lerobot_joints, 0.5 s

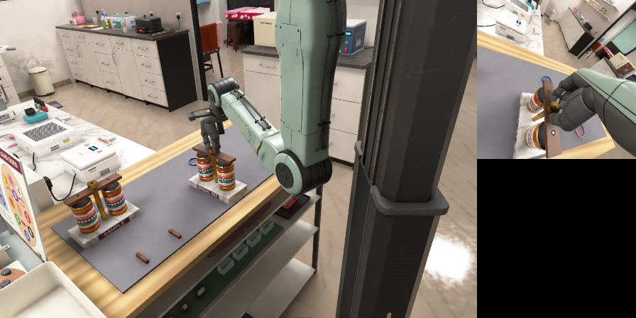R joints 53 -7 117 -7 -74 11, 344 -358 176, 0 0 -100, 44 -90 0, 20, tips 15 35 148, 32 75 149, 6 72 149, -13 52 68. Torso joints 838. Base. Camera 120 630 723, 12 -85 -51, -99 -10 -7
{"j1.pos": 52.8, "j2.pos": -6.9, "j3.pos": 116.9, "j4.pos": -7.2, "j5.pos": -73.9, "j6.pos": 11.0, "grip.pos": 17, "thumb_x.pos": 14.9, "thumb_y.pos": 34.8, "thumb_z.pos": 147.7, "index_x.pos": 31.5, "index_y.pos": 75.4, "index_z.pos": 149.4, "middle_x.pos": 6.4, "middle_y.pos": 71.9, "middle_z.pos": 149.0, "ring_x.pos": -13.3, "ring_y.pos": 51.5, "ring_z.pos": 67.6, "t1.pos": 838.2, "forward.pos": 0.0, "left.pos": 0.0, "turn_left.pos": 0.0}

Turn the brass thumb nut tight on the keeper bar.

{"j1.pos": 56.3, "j2.pos": -6.3, "j3.pos": 116.6, "j4.pos": 1.4, "j5.pos": -73.5, "j6.pos": -2.7, "grip.pos": 28, "thumb_x.pos": 17.4, "thumb_y.pos": 29.0, "thumb_z.pos": 148.0, "index_x.pos": 31.5, "index_y.pos": 80.7, "index_z.pos": 149.4, "middle_x.pos": 7.5, "middle_y.pos": 82.4, "middle_z.pos": 149.3, "ring_x.pos": -13.3, "ring_y.pos": 49.5, "ring_z.pos": 72.6, "t1.pos": 838.2, "forward.pos": 0.1, "left.pos": 0.0, "turn_left.pos": 0.0}
